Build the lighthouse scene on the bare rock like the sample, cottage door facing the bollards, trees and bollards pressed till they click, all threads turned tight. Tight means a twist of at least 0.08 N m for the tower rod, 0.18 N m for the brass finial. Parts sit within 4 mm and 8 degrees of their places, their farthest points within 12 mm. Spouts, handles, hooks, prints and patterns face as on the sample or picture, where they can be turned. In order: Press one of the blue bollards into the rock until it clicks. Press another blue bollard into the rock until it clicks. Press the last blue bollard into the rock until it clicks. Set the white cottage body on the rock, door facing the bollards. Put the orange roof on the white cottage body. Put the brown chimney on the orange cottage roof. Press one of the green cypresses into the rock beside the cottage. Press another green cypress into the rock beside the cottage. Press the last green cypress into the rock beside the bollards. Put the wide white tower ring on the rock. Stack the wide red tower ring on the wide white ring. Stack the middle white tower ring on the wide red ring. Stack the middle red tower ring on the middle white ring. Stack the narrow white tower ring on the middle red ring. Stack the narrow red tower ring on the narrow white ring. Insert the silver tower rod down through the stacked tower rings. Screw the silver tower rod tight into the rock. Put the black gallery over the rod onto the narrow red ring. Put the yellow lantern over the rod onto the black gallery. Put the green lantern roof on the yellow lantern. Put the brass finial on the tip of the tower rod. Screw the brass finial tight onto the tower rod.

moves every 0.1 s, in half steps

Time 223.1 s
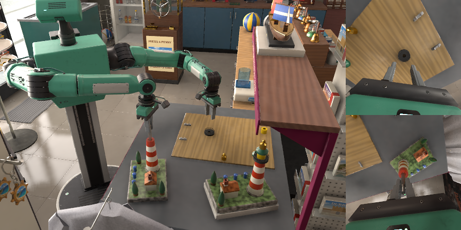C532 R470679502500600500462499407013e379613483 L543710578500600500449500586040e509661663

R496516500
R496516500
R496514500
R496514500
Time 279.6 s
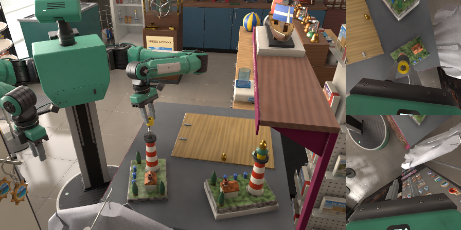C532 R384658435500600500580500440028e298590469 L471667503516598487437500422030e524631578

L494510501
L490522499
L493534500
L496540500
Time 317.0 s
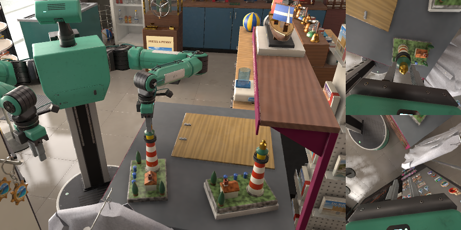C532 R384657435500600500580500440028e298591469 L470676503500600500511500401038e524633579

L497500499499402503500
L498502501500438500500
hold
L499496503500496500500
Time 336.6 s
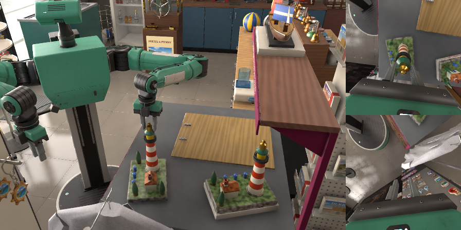C532 R384658435500600500580500440028e298592469 L470678503499600500597501476038e524637578

L498476501
L499456503500498500500
L508438509500492500500
L522432518499486498540
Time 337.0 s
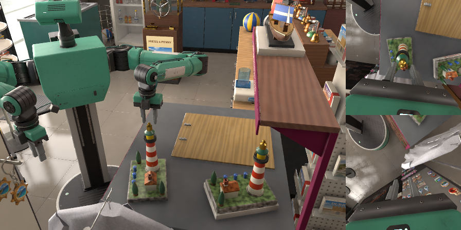C532 R384658434500600500580500440028e298592470 L471668504499600500598501480038e524634578

L542450529500476500540
L558476536500468500540
L567490540500464500500
L565492541500464500500e513498562
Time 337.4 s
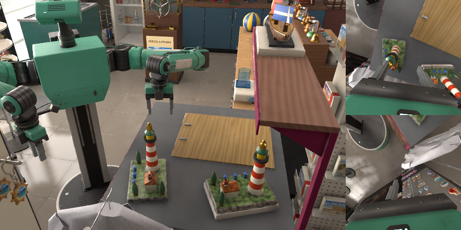C532 R384658435500600500580500440028e298592469 L484663511499600499600501504080e527632589

L564492539500464500500e511496563
L561492538500464500500e508498558
L562494540502462499500
L564494539502462499500
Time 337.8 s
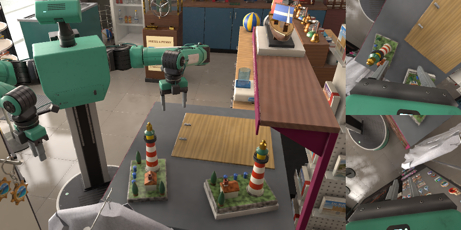C532 R384658435500600500580500440028e298591469 L498661519500600500595501531080e529631603

L561494538500464500500
L558492536500468500500
L545492530500474500500
L530494520501482497500
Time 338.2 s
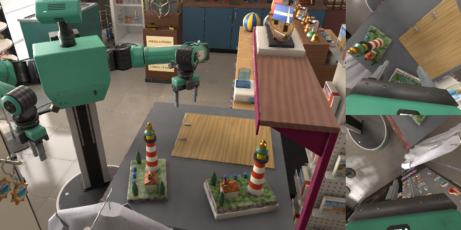C532 R384658435500600500580500440028e298591469 L510660526499600500586501551080e529632613

L513496511501490497500
L502498503
hold
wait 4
L496496500
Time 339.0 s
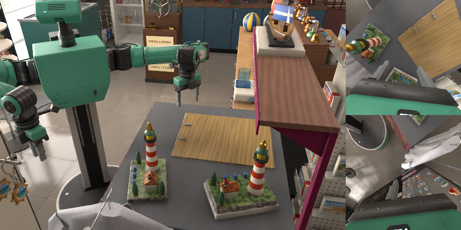C532 R384658435500600500580500440028e298591469 L511660527500600500584500554080e529632615

hold
hold
hold
hold
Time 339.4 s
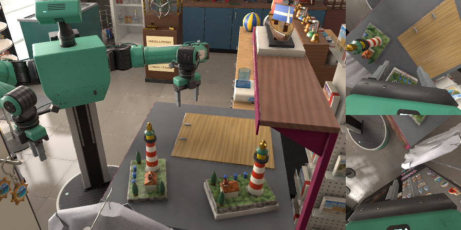C532 R384658435500600500580500440028e298591469 L511660527500600500584500554080e529632615

hold
hold
hold
hold
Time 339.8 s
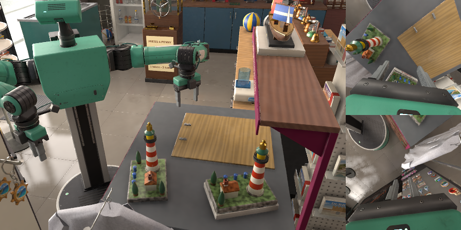C532 R384658435500600500580500440028e298591469 L511660527500600500584500554080e529632615

done
